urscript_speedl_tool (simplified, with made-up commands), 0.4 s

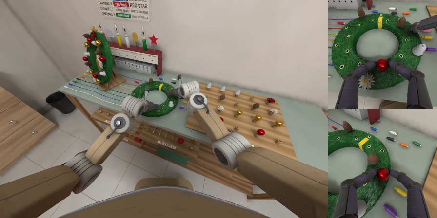R 77 478 528, -14 71 69, 98 0 20, 32, tips 0 -23 145, 0 25 146. L -72 479 432, 18 71 68, 97 0 -25, 32, tips 0 24 144, 0 -25 146. Base. Head 0 50. Camera 540, 0 77 64, 100 0 0

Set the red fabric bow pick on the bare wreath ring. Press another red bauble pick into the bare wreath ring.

right: speedl(in_tool([0.055, 0.138, -0.053, -0.13, -0.01, 0.13]), a=5)
right: rq_move(179)
right: set_thumb([0.000, -0.009, 0.002])
right: set_index([0.000, 0.002, 0.003])
left: speedl(in_tool([0.000, 0.016, -0.110, -0.02, -0.01, 0.02]), a=5)
left: rq_move(180)
left: set_thumb([0.000, 0.006, 0.003])
left: set_index([0.000, -0.003, 0.000])
set_base([0.000, 0.000, 0.000])
set_head([0.00, 0.00])
